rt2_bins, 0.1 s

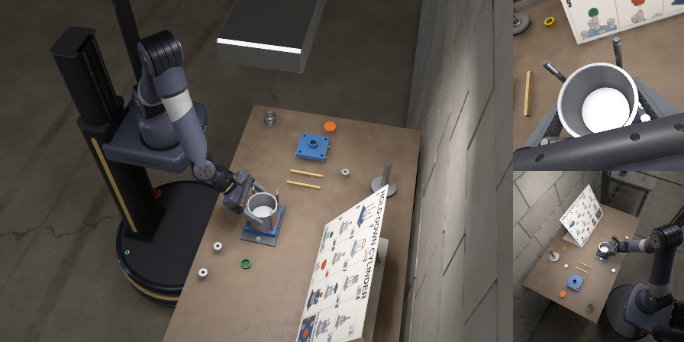R 479 -229 87, 74 1 -67, 1 -100 0, 89. Base. Camera 755 -1036 1345, -21 58 -78, 96 27 -5

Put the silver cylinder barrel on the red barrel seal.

0 128 128 127 128 128 128 18 128 128 128
